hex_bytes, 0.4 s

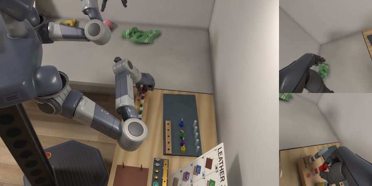R 23 928 911, 0 100 0, 84 0 54, 4, tips 15 33 125, 16 59 125, 6 45 70, -10 42 62, -22 41 56. L -125 660 1224, 0 100 0, -91 0 -40, 96, tips 15 12 123, 21 -106 124, 4 -106 125, -13 -107 122, -28 -104 102. Base. Camera 1041, 0 72 69, 100 0 0

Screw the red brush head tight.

800800800800800800E007B67128308018E4833800800800800800800800800800800800800800800800000800800800800800800800800800800800800800800800800800800
